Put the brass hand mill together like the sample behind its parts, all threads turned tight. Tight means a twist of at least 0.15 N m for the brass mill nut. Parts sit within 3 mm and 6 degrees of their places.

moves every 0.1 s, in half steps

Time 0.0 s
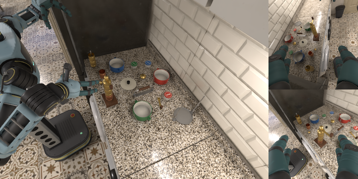C553 R451615344513559579597507478112t519434631i519566631m481566631r481434631e389632278 L402599440560563451423529443112t519566631i519434631m481434631r481566631e337621507

R496498499 L496500499
B499498503
B495492511
L497498499 B491483521
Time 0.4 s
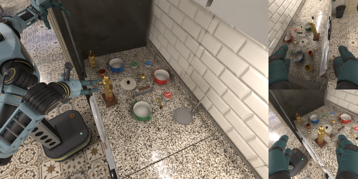C553 R452615345512560579598507480112t519434631i519566631m481566631r481434631e391632278 L400600440561563452424528442112t519566631i519434631m481434631r481566631e336621506

R498500494 B486474532
B482466542
B479459552
B476452560
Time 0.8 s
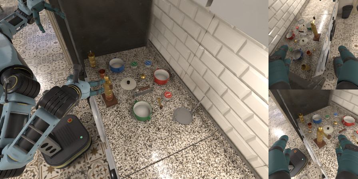C553 R458615342501560580599507493112t519434631i519566631m481566631r481434631e405632270 L395599430567563461432529432112t519566631i519434631m481434631r481566631e324621490

B474446567
B472442572
B471439576
B470437578
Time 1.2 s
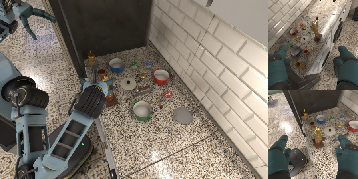C553 R470615343484560579599507515112t519434631i519566631m481566631r481434631e433632260 L390599414573563476448529419112t519566631i519434631m481434631r481566631e308621459

B469436580
B470437579
B471439577
B472442572
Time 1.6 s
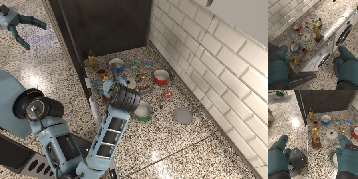C553 R483615345466559573593507537112t519434631i519566631m481566631r481434631e465632257 L388599397577564493468529410112t519566631i519434631m481434631r481566631e298621421

B473446567
B476451561
B479458554
B482465544
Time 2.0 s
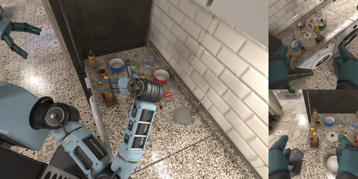C553 R492615349454559566585508552112t519434631i519566631m481566631r481434631e491632260 L390599384577564507484529406112t519566631i519434631m481434631r481566631e296621390

B485473534
B490481524
B495490513
hold
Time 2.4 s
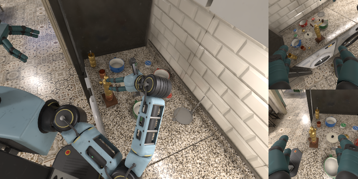C553 R495615351450559563582507557112t519434631i519566631m481566631r481434631e502632262 L391599379576564511490529405112t519566631i519434631m481434631r481566631e297621378

hold
hold
hold
hold
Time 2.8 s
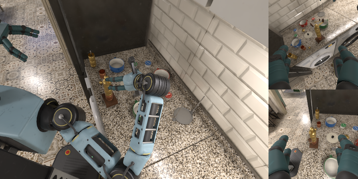C553 R494615352450560563582507557112t519434631i519566631m481566631r481434631e501632262 L390599380576564511490529405112t519566631i519434631m481434631r481566631e297621378

L511492517499496498500t500494500i500506500m500506500r500494500
L519488546497490499500t500488500i500512500m500512500r500488500
L531498580497484497500t500488500i500512500m500512500r500488500
L540518598494478496500t500489500i500511500m500511500r500489500
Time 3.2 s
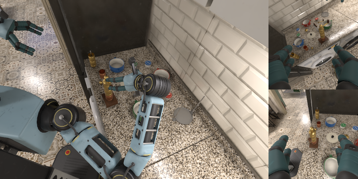C553 R495615351450560563582507557112t519434631i519566631m481566631r481434631e501632262 L394599389576563514496527404093t519554631i519445631m481445631r481555631e300620379

L546550605493470492500t500489500i500511500m500511500r500489500
L547578600493466492500t500489500i500511500m500511500r500489500
L543598591493462492500t500490500i500511500m500511500r500489500
L541604583493462492500t500497500i500505500m500505500r500495500
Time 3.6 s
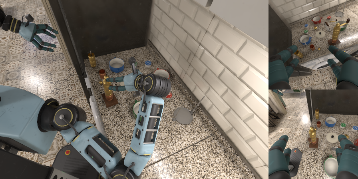C553 R495615351450560563582507557112t519434631i519566631m481566631r481434631e501632262 L403612407575561526516521404069t519542631i519457631m481457631r481543631e304626381

L543602589492462490500t500487499i500520499m500520499r500480499
L545598596492462490500t500497500i500504500m500504500r500496500
L547598602490462491500t500486498i500520497m500520497r500480497
L548596604491462493500t500504500i500494500m500494500r500506500
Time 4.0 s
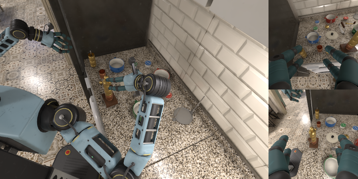C553 R495615351451560563582507557112t519434631i519566631m481566631r481434631e501632262 L411629425571559539538514409046t519532631i519470631m481470631r481530631e309634381

L548598604493462492500i500494500m500494500
L548596604493462492500e562530507
L547598602492462490500e568528505
L547596600493462492500r500502500
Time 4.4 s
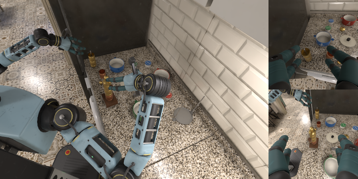C553 R495615351451560563582507557112t519434631i519566631m481566631r481434631e501632262 L420647444563559550558507419061t519539631i519461631m481461631r481539631e320639383

L542590593493464492500
L539580584494468494500
L530562566496474495500
L521546548499482496500
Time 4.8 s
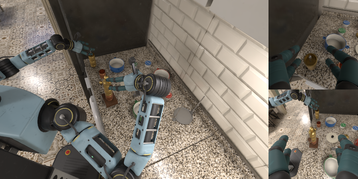C553 R495615352450560563582507557112t519434631i519566631m481566631r481434631e501632262 L427660459556559558572501430062t519539631i519461631m481461631r481539631e334642383

L510526526499488496500
hold
hold
L497498499
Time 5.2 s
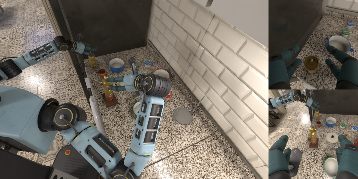C553 R495615351450560563582507557112t519434631i519566631m481566631r481434631e501632262 L428662461554559560574500433062t519539631i519461631m481461631r481539631e338643383

hold
L497500499
L498510501
L497524503
L495538504502500499500
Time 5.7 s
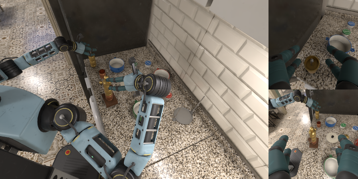C553 R495615351450560563582507557112t519434631i519566631m481566631r481434631e501632262 L428664462554559560574500433062t519539631i519461631m481461631r481539631e338643382

L495548504
L497544503
L498538501
L497522499
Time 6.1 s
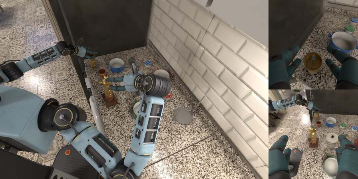C553 R495615351450560563582507557112t519434631i519566631m481566631r481434631e501632262 L428672463554558560574500433062t519539631i519461631m481461631r481539631e339647381

Le498498501
hold
Lt500494500i500506500m500506500r500494500
Lt500488500i500512500m500512500r500488500
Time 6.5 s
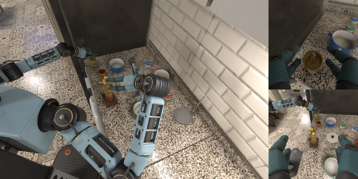C553 R495615351450560563582507557112t519434631i519566631m481566631r481434631e501632262 L428674463554558560574500433061t519538631i519462631m481462631r481539631e338646381

Lt500488500i500512500m500512500
Li500508500m500508500
Lt500494499i500511498m500511498r500489498
Lt500486495i500523492m500525492r500475492
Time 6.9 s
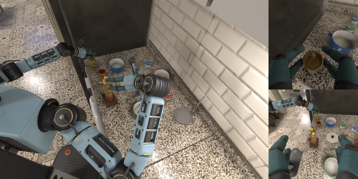C553 R495615351450560563582507557112t519434631i519566631m481566631r481434631e501632262 L428674463554558560574500433037t519526631i519474631m481470632r481530632e338646381

Lt500478491i500534484m500538483r500462483
Lt500483493i500526488m500536485r500465485
Lt500496499i500508497m500530489r500471489
Lt500514506i500478509m500505500r500495500
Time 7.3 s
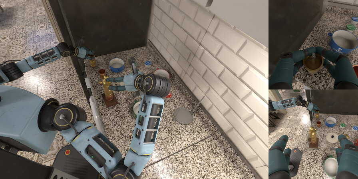C553 R495615352450560563582507557112t519434631i519566631m481566631r481434631e501632262 L428674463554558560574500433000t519510625i519498622m481471631r481529631e338646381

Lt500514506i500478509m500506500r500494500
Lm500508500r500492500
hold
Lm500511499r500490499
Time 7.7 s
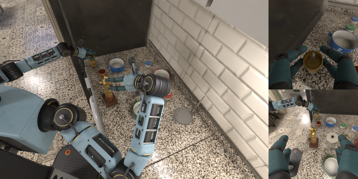C553 R495615351450560563582507557112t519434631i519566631m481566631r481434631e501632262 L428674463554558560574500433030t519524631i519478631m481470632r481529632e338646381

Lm500512498r500489498
Lm500513498r500488498
Lm500514497r500487497
L497498497m500515497r500486497
Lm500516496r500485496
Lm500517496r500484496
Lm500518496r500483496
Lm500519495
Lm500520495r500482495
L499490498500502500500m500521494r500481495
L502478495500504500500m500522494r500480494
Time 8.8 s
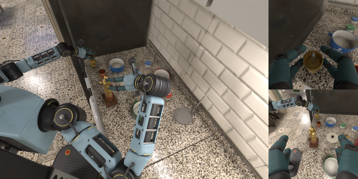C553 R495615351450560563582507557112t519434631i519566631m481566631r481434631e501632262 L427673463554559560574500433031t519524631i519476631m481471632r481529632e338646381

L509460490500510500500m500523493r500479494
L518442485499514498500r500478493
L534428475500518500500m500524492r500477493
L551420465500524500500m500525492
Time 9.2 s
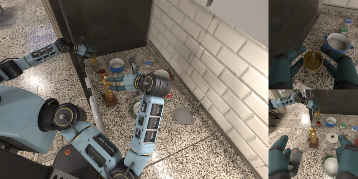C553 R495615352450560563582507557112t519434631i519566631m481566631r481434631e501632262 L431665461558559556569500428031t519524631i519476631m481471632r481529632e339643382

L570422453502528499500m500526492r500476492
L583432447501528497500m500526491r500475491
L585452446500526500500m500527491r500474491
L579472448500524500500m500528490r500473490
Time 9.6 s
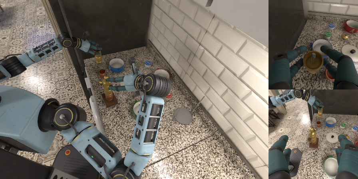C553 R495615352450560563582507557112t519434631i519566631m481566631r481434631e501632262 L445654453567558546556500417031t519524631i519476631m481471632r481529632e347637383

L565488455500520500500r500472490
L547502466499516498500m500529490r500471490e535488492
L528504477m500530489
Lr500470489
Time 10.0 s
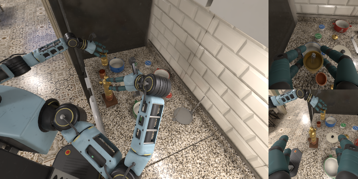C553 R495615352450560563582507557112t519434631i519566631m481566631r481434631e501632262 L456654446571559538547500412031t519524631i519476631m481472632r481529632e354635381

Lm500531488r500469488
Lm500532488r500468488
Lm500533487
Lr500467487
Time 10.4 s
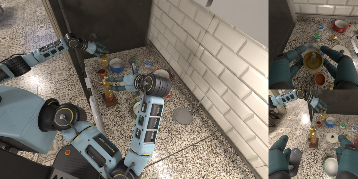C553 R495615352450560563582507557112t519434631i519566631m481566631r481434631e501632262 L456654446572558538547500412031t519524631i519476631m481472632r481529632e354635381

L494498489m500534486r500466486
L488500479r500465486
L480502463m500535485
L472504446m500536485r500464485
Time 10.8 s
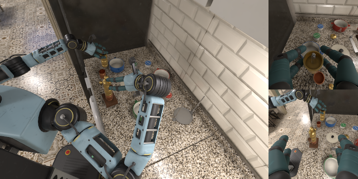C553 R495615352450560563582508557112t519434631i519566631m481566631r481434631e501632262 L455654443572558538547500412031t519524631i519476631m481472632r481529632e351637382

L471508443r500463484
L475514449m500537484
L483518466r500462483
L491522482m500538483r500461483
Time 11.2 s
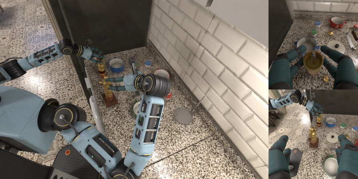C553 R494615351450560563582507557112t519434631i519566631m481566631r481434631e501632262 L451657435572558539547500412031t519524631i519476631m481472632r481529632e344643382

L495520493r500461482
L497520497m500539482r500460482
L497516497m500540482
L497512497r500459481
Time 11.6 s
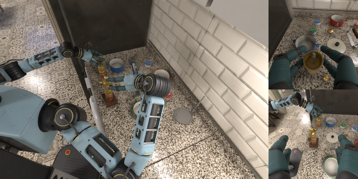C553 R495615352450560563582508557112t519434631i519566631m481566631r481434631e501632262 L451661434572558538547500412031t519524631i519476631m481472632r481529632e343645381

L497506497m500541481
L497502497r500458481
hold
hold
